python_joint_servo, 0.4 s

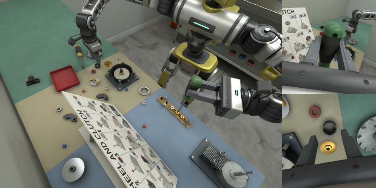R joints 110 70 -117 97 -84 81 35, 432 -393 59, 0 0 -100, -18 -98 0, 46. L joints 69 72 -63 115 -25 31 -66, 455 130 281, 34 -94 -6, -94 -34 0, 31. Torso joints 384. Base. Camera 742 151 594, -46 -32 -83, -63 77 5
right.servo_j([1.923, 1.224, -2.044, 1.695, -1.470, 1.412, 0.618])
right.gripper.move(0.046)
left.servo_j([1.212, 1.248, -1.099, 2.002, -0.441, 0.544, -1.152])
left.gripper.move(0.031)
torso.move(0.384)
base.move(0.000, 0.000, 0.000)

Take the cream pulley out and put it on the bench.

right.servo_j([1.993, 1.153, -1.989, 1.852, -1.417, 1.496, 0.839])
left.servo_j([1.211, 1.249, -1.099, 2.001, -0.441, 0.544, -1.153])
left.gripper.move(0.000)
